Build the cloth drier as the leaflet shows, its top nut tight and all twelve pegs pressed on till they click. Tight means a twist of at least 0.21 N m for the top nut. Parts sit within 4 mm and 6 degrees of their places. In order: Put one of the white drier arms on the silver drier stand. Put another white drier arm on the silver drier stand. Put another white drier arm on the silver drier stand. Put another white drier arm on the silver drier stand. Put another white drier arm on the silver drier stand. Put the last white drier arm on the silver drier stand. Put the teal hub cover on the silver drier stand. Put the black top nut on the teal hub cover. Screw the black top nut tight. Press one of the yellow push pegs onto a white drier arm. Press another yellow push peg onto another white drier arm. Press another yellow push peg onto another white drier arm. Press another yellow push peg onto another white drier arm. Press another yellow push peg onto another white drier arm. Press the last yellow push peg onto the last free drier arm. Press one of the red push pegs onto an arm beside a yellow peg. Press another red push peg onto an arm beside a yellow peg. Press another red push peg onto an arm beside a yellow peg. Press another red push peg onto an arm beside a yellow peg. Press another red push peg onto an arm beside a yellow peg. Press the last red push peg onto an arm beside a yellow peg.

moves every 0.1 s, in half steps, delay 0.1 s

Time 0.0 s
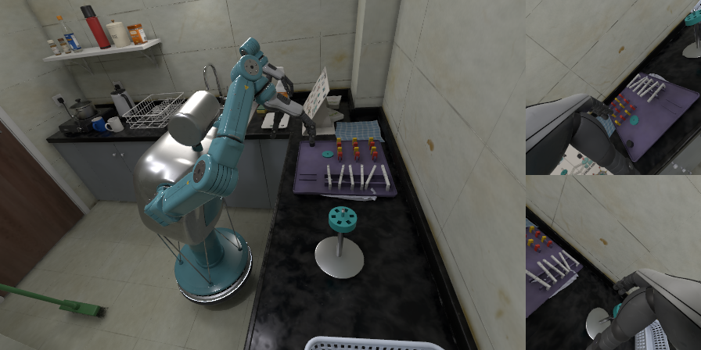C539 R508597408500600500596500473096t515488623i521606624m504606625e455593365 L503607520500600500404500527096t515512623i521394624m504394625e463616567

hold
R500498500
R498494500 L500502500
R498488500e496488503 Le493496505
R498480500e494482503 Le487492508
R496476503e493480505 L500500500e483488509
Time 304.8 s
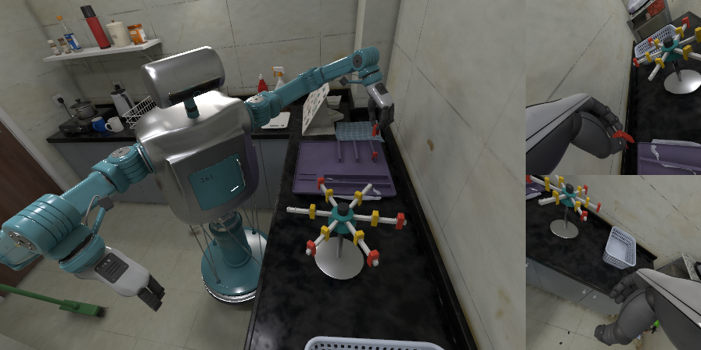C539 R420615307479597515586526455052t515514624i521580625m504580625e349596331 L583614435500600501462499592010t515466624i524441625m506441625e540595512

L463500418500560500500
L464500416500560500500
L463500415500560500500
L461500414499560502500
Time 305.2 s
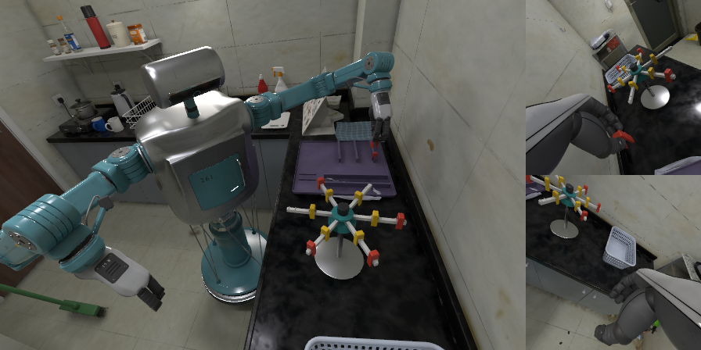C539 R420615307479597515586526455052t515514624i521580625m504580625e350596331 L574614415500600501512499599010t515466624i524441625m506441625e552597492

L462500412499560502500e528502400
L463502415500556500500
L466510423498550499500
L471522434498544499500
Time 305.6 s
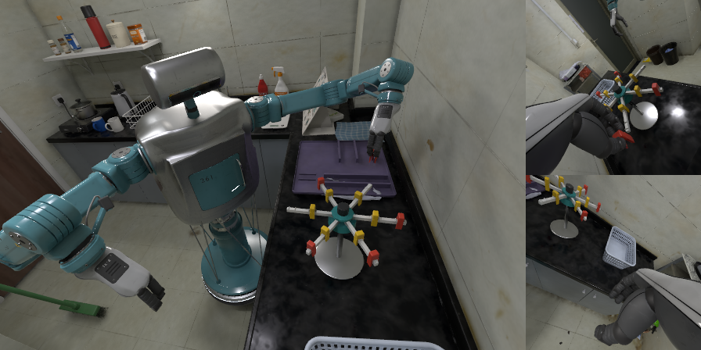C539 R420615307479597515586526455052t515514624i521580625m504580625e350596330 L567614399500600500549500587010t515466624i524441625m506441625e556598475

L480532451500536500500t499494498i499503499
L486536466500528500500
L491534483500516500500
L496528492
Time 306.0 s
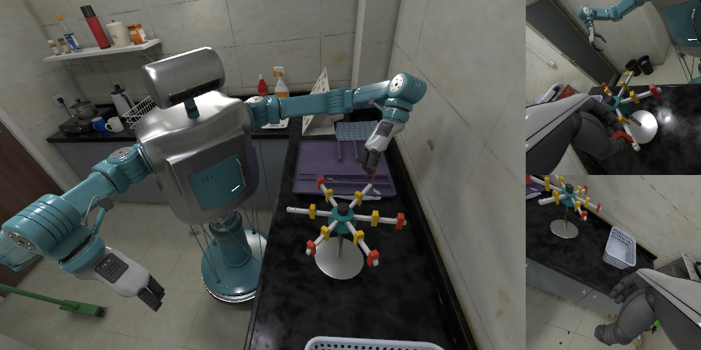C539 R420615307479597515586526455052t515514624i521580625m504580625e350596330 L562621387500600500573500569010t514466624i524441625m506441625e556600460

L500516497
hold
hold
hold
L499504502498500503500t501490497i499504499m500505498
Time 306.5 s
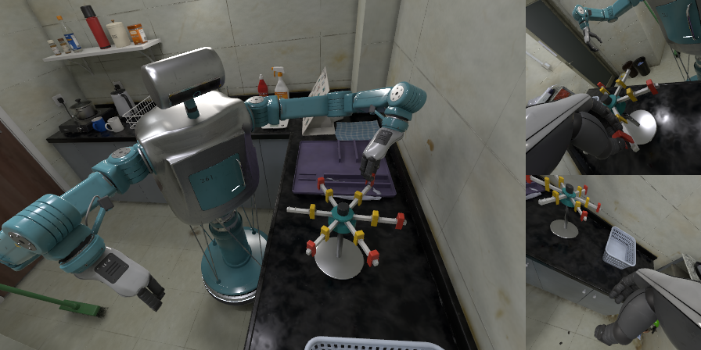C539 R420615307479597515586526455052t515514624i521580625m504580625e350596331 L562624386500600500573500568010t514466624i524441625m506441625e556601460

L497510500495500506500t502485495i499507498m500507497
L497516500
L500520500
L500520500m500508496
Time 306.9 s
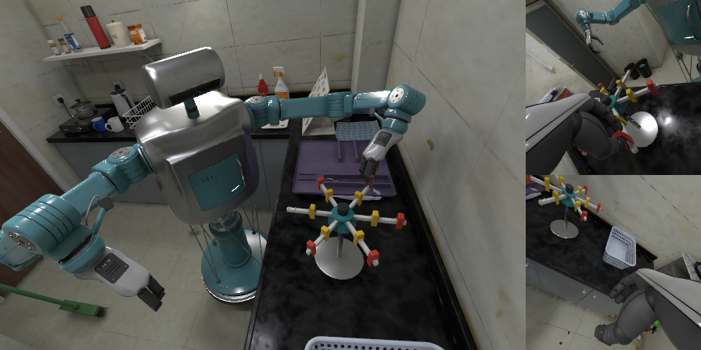C539 R420615307479597516586526455052t515514624i521580625m504580625e350596331 L561626386497600498573504568009t514465624i524441625m506441625e556603462

L500522500i499507497
L500520500
L500520500
L500518500
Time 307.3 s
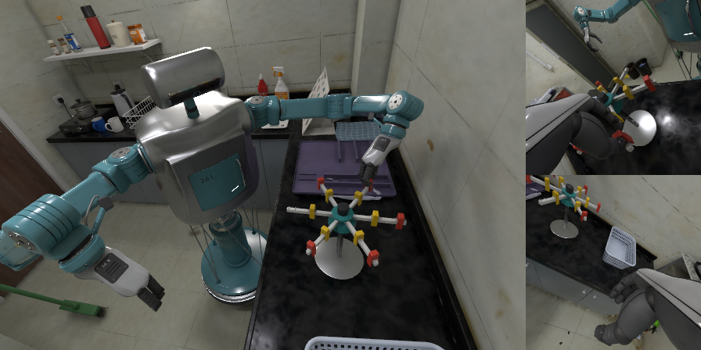C539 R420615307479597515586526455052t515514624i521580625m504580625e350596331 L561630386497600498573504568009t514465624i524442625m507441624e556604463

L502518501
L502516501
L500514500
L500512500
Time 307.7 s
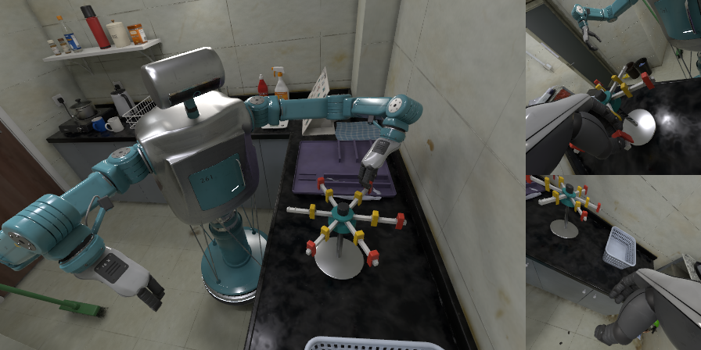C539 R420615307479597516586526455052t515514624i521580625m504580625e350596331 L561633386497600497573504568009t514466624i524442625m507441624e556605463

hold
hold
L500504500t501492498i499503499m499503499
L500500500t499500500i500501500m500501500
L500498500t500501500i500499500m500499500
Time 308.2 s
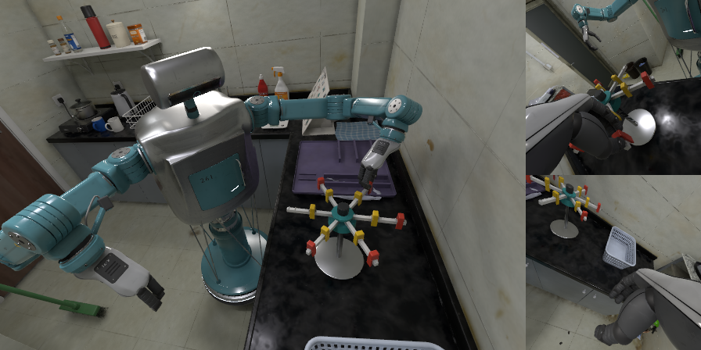C539 R420615307479597515586526455052t515514624i521580625m504580625e350596331 L561633386497600497573504568009t514466624i524442625m507441624e556605463

L500498500t500502500i500498500m500499500
L502496501t500502500i500498500m500498500
L502490501t500502500i500497500m500497500
L500482500t500503500i500497500m500496500
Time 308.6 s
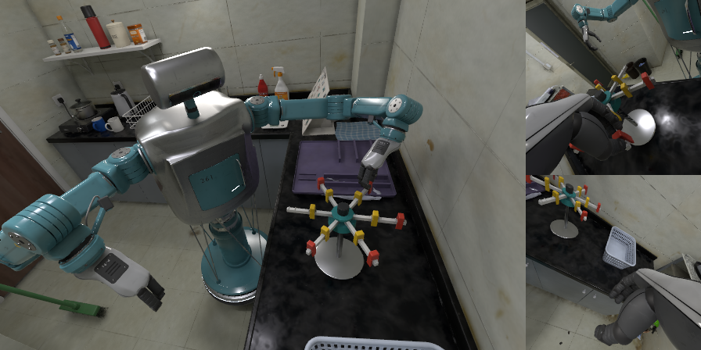C539 R420615307479597516586526455052t515514624i521580625m504580625e350596331 L561632386497600498573503568014t514468624i524439625m507439625e556605463

L498476499
L500474500t501502500i500498500e501482496
L503472502i500498500
L512462517500498500500
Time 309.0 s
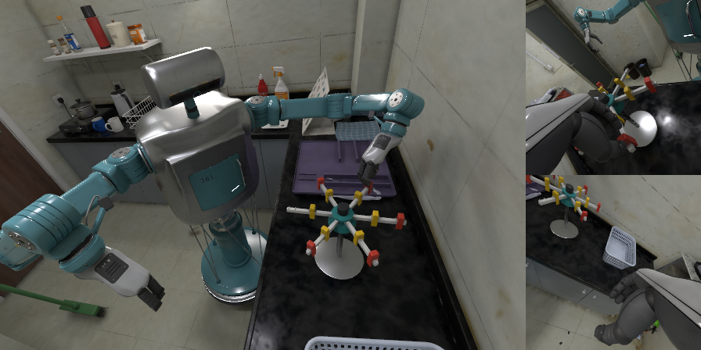C539 R420615307479597515586526455052t515514624i521580625m504580625e350596331 L561628386497600498573504568020t514471624i524437625m507436625e556603462

L522454533500494500500
L534464547500490500500m500499500
L536482551500490500500
L524494534500494500500
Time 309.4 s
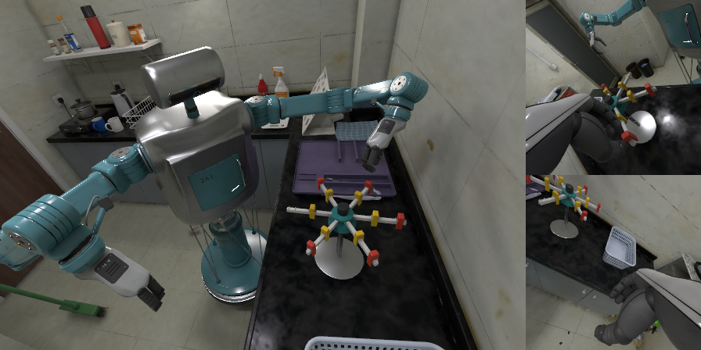C539 R420615307479597515586526455052t515514624i521580625m504580625e349596331 L567619394497600497569504572021t515471624i524435625m507435625e557599468

hold
hold
L500500500
hold
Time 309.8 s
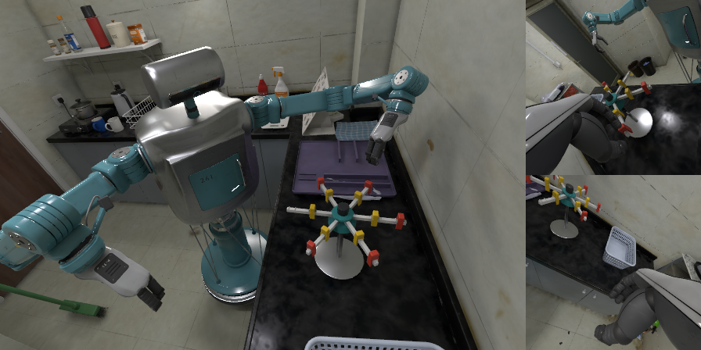C539 R420615307479597516586526455052t515514624i521580625m504580625e349596331 L569619397497600497568504573021t515471624i524435625m507434625e556599469

L500500500
B498502500
B490510500
B479521500
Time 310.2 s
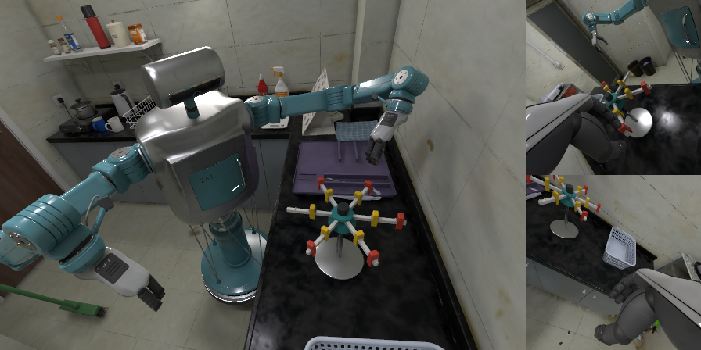C539 R420616308479597516586526455052t515514624i521580625m504580625e350596333 L569619397498600498568503573021t515471624i524435625m507434625e557599471

B470530500
B464536501
B460540501
B461539500
